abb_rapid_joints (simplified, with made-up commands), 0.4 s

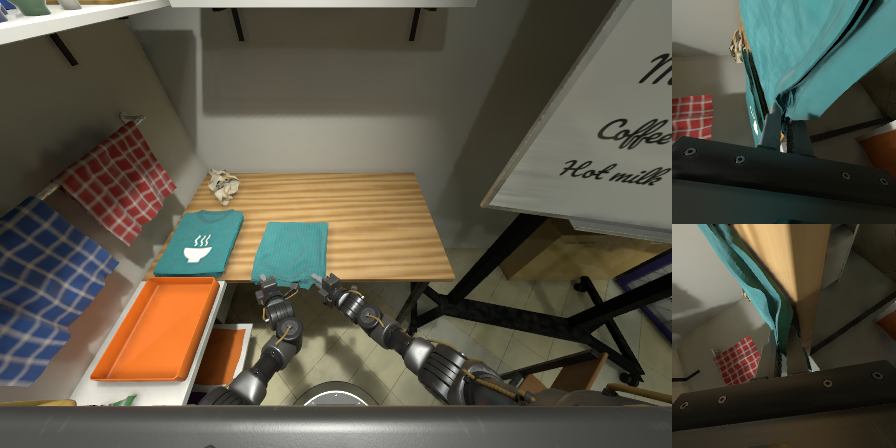R joints 16 0 -49 55 -2 7 -61, 536 83 25, 67 68 -30, -41 -1 -91, 8. L joints 3 -4 -25 66 55 -8 93, 534 279 26, 78 52 -35, -41 -1 -91, 8. Torso joints 914. Base. Head 0 49. Camera 128 0 807, 66 0 -75, 0 -100 0
T_ROB_R: MoveAbsJ [16.1,0.3,-49.2,55.2,-1.6,6.8,-61.1], v10, fine, tool0;
T_ROB_R: g_MoveTo 7.6;
T_ROB_L: MoveAbsJ [3.3,-3.6,-24.9,65.5,54.9,-8.0,93.5], v10, fine, tool0;
T_ROB_L: g_MoveTo 8.3;
Set_torso [914.0];
Set_base [0.0,0.0,0.0];
Set_head [0.0,48.8];

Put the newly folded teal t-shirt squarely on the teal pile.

T_ROB_R: MoveAbsJ [15.9,0.8,-49.1,57.1,-1.7,5.4,-60.9], v20, fine, tool0;
T_ROB_R: g_MoveTo 6.9;
T_ROB_L: MoveAbsJ [3.0,-3.4,-25.1,67.5,55.2,-9.0,92.2], v20, fine, tool0;
T_ROB_L: g_MoveTo 7.5;
Set_base [-0.1,0.0,0.0];
